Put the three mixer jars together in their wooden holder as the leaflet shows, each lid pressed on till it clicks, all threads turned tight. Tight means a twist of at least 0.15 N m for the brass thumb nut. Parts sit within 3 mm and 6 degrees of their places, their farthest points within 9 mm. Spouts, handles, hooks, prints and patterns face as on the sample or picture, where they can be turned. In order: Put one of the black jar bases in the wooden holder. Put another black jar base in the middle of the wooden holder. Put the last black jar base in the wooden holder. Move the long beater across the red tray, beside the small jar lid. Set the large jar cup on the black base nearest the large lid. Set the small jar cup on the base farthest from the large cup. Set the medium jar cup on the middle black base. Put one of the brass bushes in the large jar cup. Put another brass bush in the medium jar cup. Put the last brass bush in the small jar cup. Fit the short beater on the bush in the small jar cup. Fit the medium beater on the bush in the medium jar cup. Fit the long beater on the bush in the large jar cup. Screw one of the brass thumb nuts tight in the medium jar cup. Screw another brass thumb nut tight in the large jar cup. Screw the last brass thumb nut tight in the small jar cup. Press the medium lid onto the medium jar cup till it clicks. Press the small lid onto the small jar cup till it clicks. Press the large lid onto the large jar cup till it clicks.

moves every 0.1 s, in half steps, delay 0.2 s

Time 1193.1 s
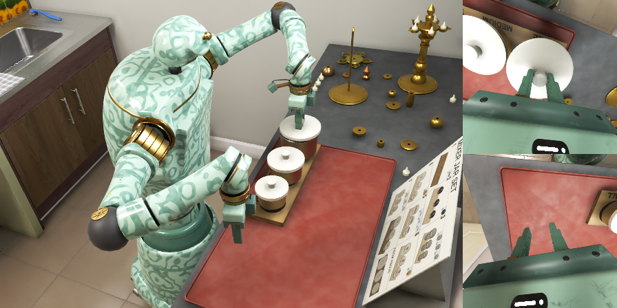C539 R485720443500600500513500599037e419680418 L534726559500600500535500594026e528664630

L500518500498500500500
L500518500
R500500500 L500522502
hold
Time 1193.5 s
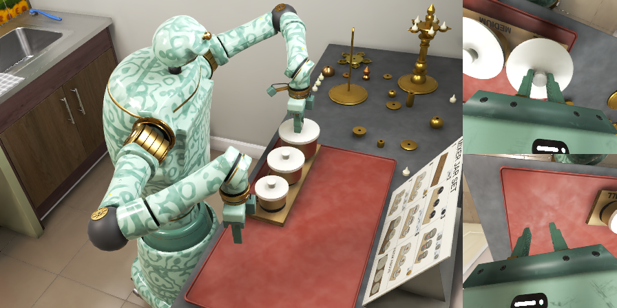C539 R485719443500600500513500599037e419680418 L534730559500600500535500594026e529666631

L500520502
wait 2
L500512502
L500504502
L500496502
